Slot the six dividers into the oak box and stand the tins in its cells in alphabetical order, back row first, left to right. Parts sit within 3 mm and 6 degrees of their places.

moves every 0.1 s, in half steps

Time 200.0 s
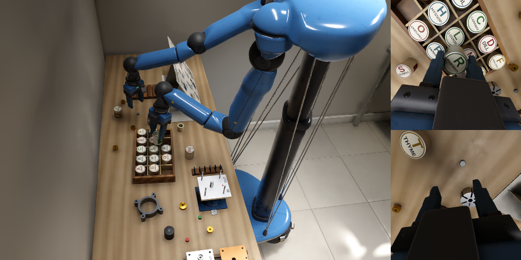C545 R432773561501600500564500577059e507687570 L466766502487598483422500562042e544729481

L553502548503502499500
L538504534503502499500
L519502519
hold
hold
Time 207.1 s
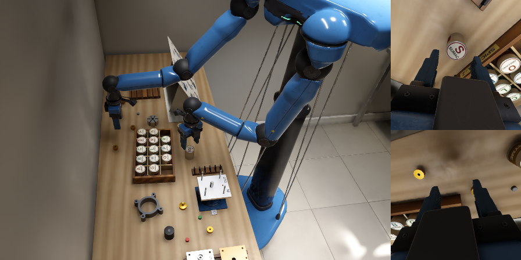C545 R414775529501600500490500599059e491707548 L502776497500600500418500442059e577728471

R465506596502496501500
R470502599502494501500
R479502596500494500500
R485502590500496500500
R497502572502496501500
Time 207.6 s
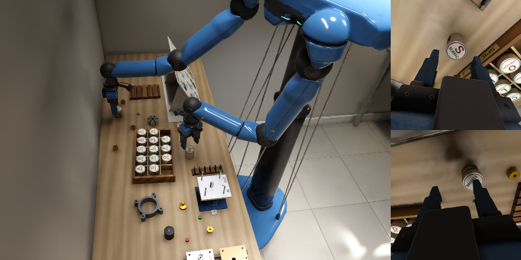C545 R407776555501600500485500599059e485703559 L502776497500600500418500443059e577728471

R505500548
R507500523
R503498507500500500500
hold
hold
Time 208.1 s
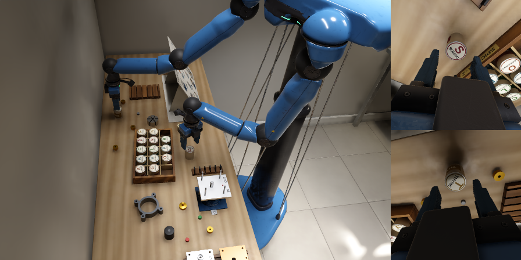C545 R408776562500600500484500599059e486704562 L502776497500600500418500443059e577728471

R500500500 L500500500
hold
L501500498
hold
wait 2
L501512498
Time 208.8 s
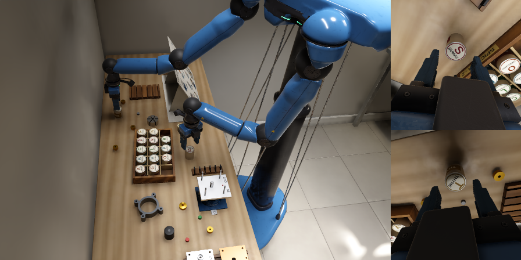C545 R408776562500600500484500599059e486704562 L502776497500600500418500443059e577728471

L502526497
L504534498
L503536499500502500500
L501530498
L500522500
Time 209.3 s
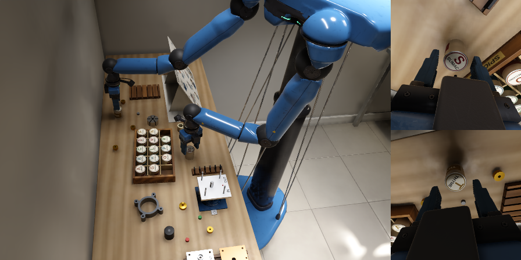C545 R408776562500600500484500599059e486704562 L502784496500600500418500443059e578729471

L500512500
hold
hold
L500498500500500500474
hold
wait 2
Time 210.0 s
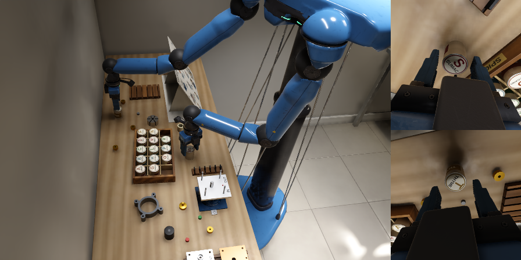C545 R408776562500600500484500599059e486704562 L502786496500600500418500443054e578729471

hold
hold
hold
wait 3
L502478501
L499452502
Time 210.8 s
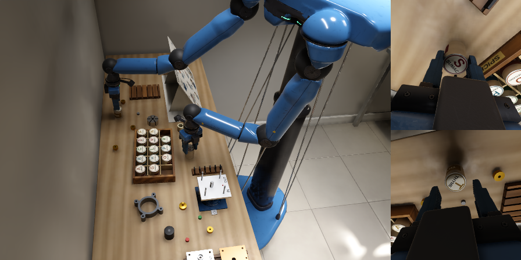C545 R408776562500600500484500599059e486704562 L502783496500600500418500443042e578729471

L495432504500504500500
L489422510500514500500
L473438523500534500500
L457460537500552500500
L451480543499558497500
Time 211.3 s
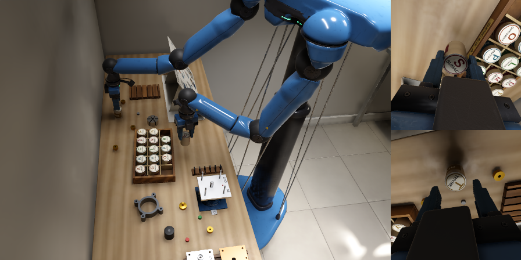C545 R408776562500600500484500599059e486704562 L495767502500600500404500471042e570726474

L451490543500558500500
L450496542502560501500
L453500541500560500500
L453502541500560500500
L451502543502558501500
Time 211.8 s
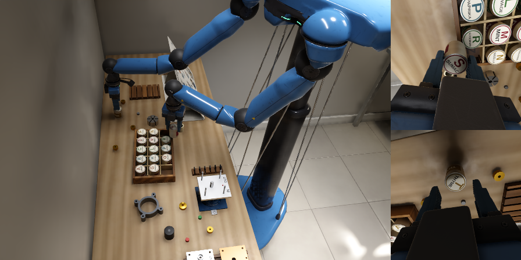C545 R408776562500600500484500599059e486704562 L481767514501600500404501528042e555719482

L455500540502556501500
L457500537502552501500
L465500530502542501500
L477498521499530502500
L489498510499516502500
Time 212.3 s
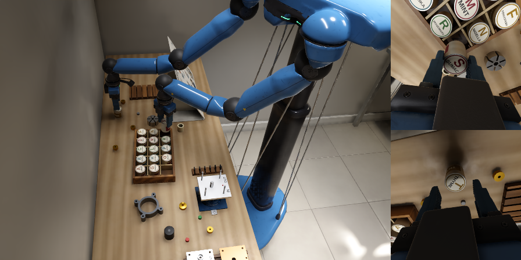C545 R408776562500600500484500599059e486704562 L472768522500600500422500563042e544712488

hold
hold
hold
L500500481
L499500461
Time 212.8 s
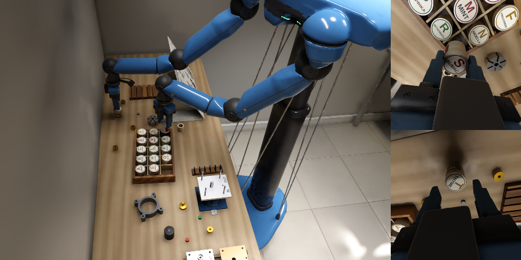C545 R408776562500600500484500599059e486704562 L472768520500600500423500564042e544712488

L498500444
L499500438
L499498445
L500498460
L498500480
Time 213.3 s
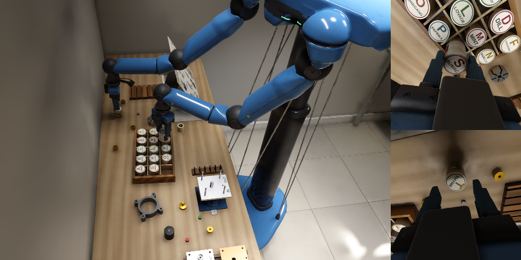C545 R408776562500600500484500599059e486704562 L471767506500600500423500563042e547715481

hold
hold
hold
L510498511
L517498518
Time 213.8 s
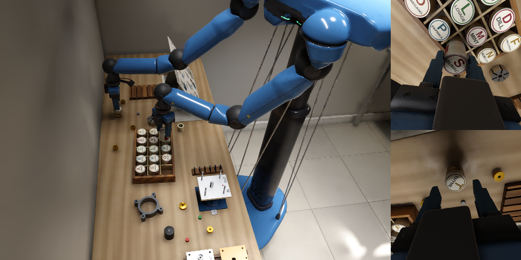C545 R408776562500600500484500599059e486704562 L472768507500600500423500564042e547715481

L513498513
hold
hold
hold
R499512497 L500520500
R499524497500498500500 L500542500
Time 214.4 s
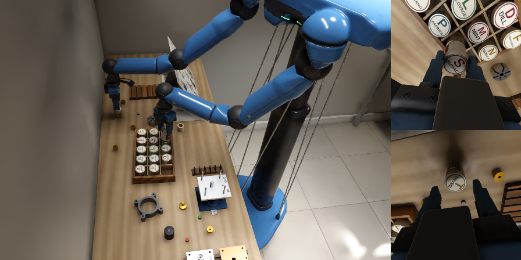C545 R408777562500600500484500599059e486704562 L473769509500600500423500563042e548716482

R501532498 L500556500
R500536500 L501576498502498501500
R496536500 L501586498
R491502499 L490506501499500497500
R493490500 L493504500
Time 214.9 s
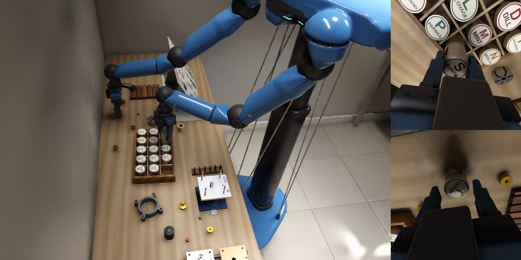C545 R408783562500600500483500599059e485702562 L473773509500600500423500563042e547715482

hold
hold
hold
hold
L501488498500500500500
